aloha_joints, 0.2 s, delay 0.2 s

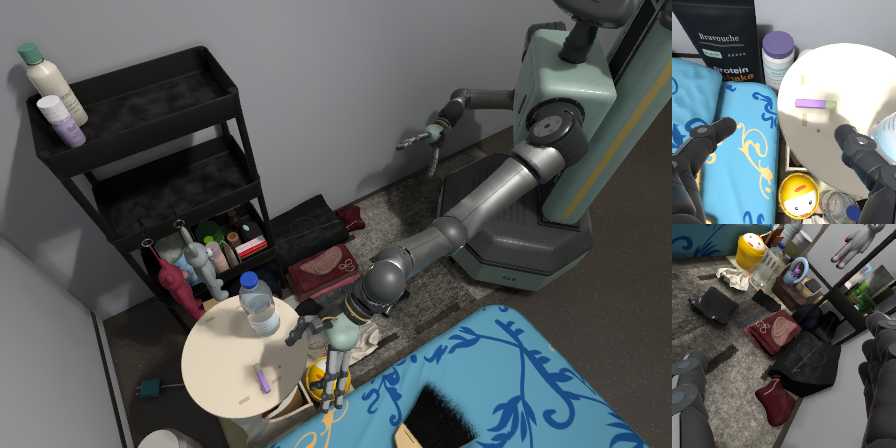R joints -12 28 -17 131 -47 -19 79, 391 18 368, 41 85 -34, 77 -12 63, 126, tips 0 -75 145, 23 74 147, 0 74 147, -23 74 147. L joints 47 35 44 75 16 -79 58, 538 852 569, 54 55 -64, 70 -72 -2, 83, tips 0 53 145, 23 -100 131, 0 -48 146, -23 -99 132. Torso joints 180. Camera 398 1082 1352, 16 -58 -80, -97 -24 -2
[0.816, 0.603, 0.766, 1.310, 0.286, -1.387, 1.007, 0.66, 0.000, 0.053, 0.145, 0.023, -0.100, 0.131, 0.000, -0.048, 0.146, -0.023, -0.099, 0.132, -0.213, 0.488, -0.292, 2.294, -0.817, -0.332, 1.385, 1.00, 0.000, -0.075, 0.145, 0.023, 0.074, 0.147, 0.000, 0.074, 0.147, -0.023, 0.074, 0.147, 0.180]

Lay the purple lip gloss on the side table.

[0.768, 0.598, 0.780, 1.425, 0.307, -1.481, 0.994, 0.64, 0.000, 0.050, 0.145, 0.023, -0.102, 0.129, 0.000, -0.048, 0.146, -0.023, -0.103, 0.129, -0.213, 0.487, -0.293, 2.294, -0.817, -0.332, 1.385, 1.00, 0.000, -0.075, 0.145, 0.023, 0.074, 0.147, 0.000, 0.074, 0.147, -0.023, 0.074, 0.147, 0.180]
